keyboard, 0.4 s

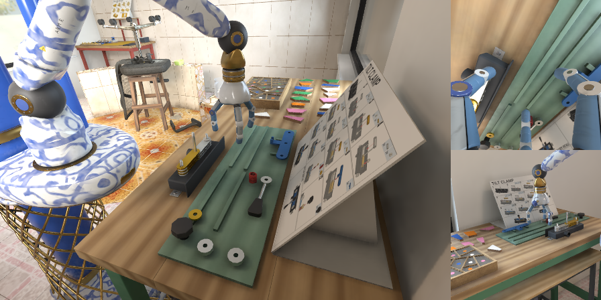R 12 316 634, -1 100 -1, 93 1 -36, 107, tips 0 -64 147, 53 30 147, -52 30 147. Base. Camera 1246, -3 52 85, 100 6 0

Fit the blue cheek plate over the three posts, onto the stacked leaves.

> d106 f18 w4 e1 x32 thumb 0 7 1 index -10 -6 -1 middle 10 -5 -1
